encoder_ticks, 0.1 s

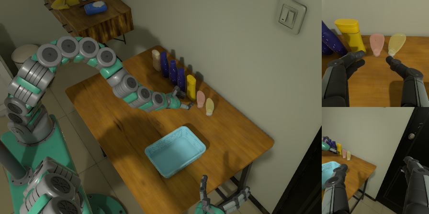R joints 47 13 24 27 53 22 -72, 584 -492 292, 86 50 -7, 50 -82 28, 126, tips 0 -75 146, 12 74 147, -12 74 147. L joints -44 13 33 27 25 -20 33, 763 41 107, 83 13 -55, 13 -99 -5, 48, tips 0 33 146, 12 -32 147, -12 -32 147. Camera 255 -806 1194, 26 61 -75, 88 -47 -7
2582,2196,2316,2360,2654,2294,1232,126,0,-75,146,12,74,147,-12,74,147,1545,2197,2427,2358,2332,1822,2418,48,0,33,146,12,-32,147,-12,-32,147

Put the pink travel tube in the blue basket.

2582,2196,2316,2360,2654,2294,1232,126,0,-75,146,12,74,147,-12,74,147,1522,2205,2411,2343,2396,1836,2457,49,0,33,146,12,-32,147,-12,-32,147
